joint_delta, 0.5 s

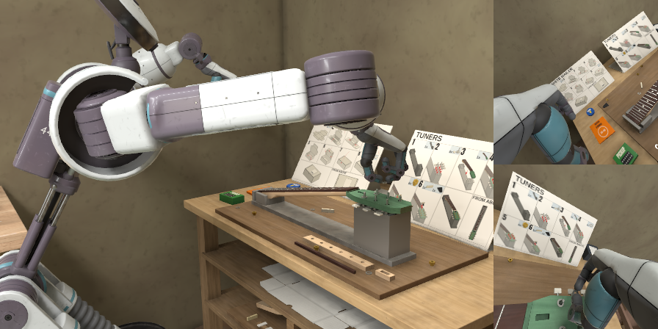R joints 132 47 -107 112 58 -76 87, 766 -179 199, 0 0 -100, 96 -28 0, 0, tips 24 43 133, 27 72 136, 9 55 81. L joints -11 83 65 121 82 -80 25, 561 516 353, 0 0 -100, -100 0 0, 42, tips 21 -16 153, 21 -101 155, 9 -55 92. Torso joints 421. Base. Camera -19 -1274 566, 33 92 -23, 94 -35 -4

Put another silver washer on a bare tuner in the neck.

R491521490509486506507501t500503499i500497498m500500503 L500500500502499499501499t500500500i500501500m500500500 B500500500
